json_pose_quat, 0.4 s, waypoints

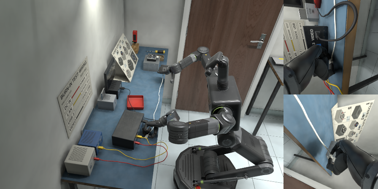R 449 -461 70, -4 -73 -68, 100 -5 -1, 5, tips 16 33 107, 18 60 109, 6 45 63, -10 43 56, -22 41 51. L 507 213 2, 34 65 -68, -89 46 0, 4, tips 17 -33 107, 19 -60 107, 7 -44 64, -10 -41 57, -21 -41 52. Base. Camera 414 1170 1112, 11 -78 -62, -99 -15 2
{"right": {"position": [0.449, -0.461, 0.070], "rotation": [0.272, 0.663, 0.632, -0.294], "gripper": 0.005, "thumb": [0.016, 0.033, 0.107], "index": [0.018, 0.060, 0.109], "middle": [0.006, 0.045, 0.063], "ring": [-0.010, 0.043, 0.056], "little": [-0.022, 0.041, 0.051]}, "left": {"position": [0.507, 0.213, 0.002], "rotation": [0.341, -0.476, 0.784, 0.207], "gripper": 0.004, "thumb": [0.017, -0.033, 0.107], "index": [0.019, -0.060, 0.107], "middle": [0.007, -0.044, 0.064], "ring": [-0.010, -0.041, 0.057], "little": [-0.021, -0.041, 0.052]}, "base": [0.000, 0.000, 0.000]}

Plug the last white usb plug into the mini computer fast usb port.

{"right": {"position": [0.451, -0.457, 0.075], "rotation": [0.274, 0.658, 0.638, -0.291], "gripper": 0.000, "thumb": [0.017, 0.042, 0.102], "index": [0.020, 0.049, 0.102], "ring": [-0.011, 0.043, 0.056], "little": [-0.021, 0.041, 0.051]}, "left": {"position": [0.507, 0.214, 0.008], "rotation": [0.341, -0.478, 0.783, 0.206], "gripper": 0.000, "thumb": [0.020, -0.050, 0.095], "index": [0.022, -0.043, 0.096], "ring": [-0.011, -0.042, 0.056]}, "base": [0.000, 0.000, 0.001]}
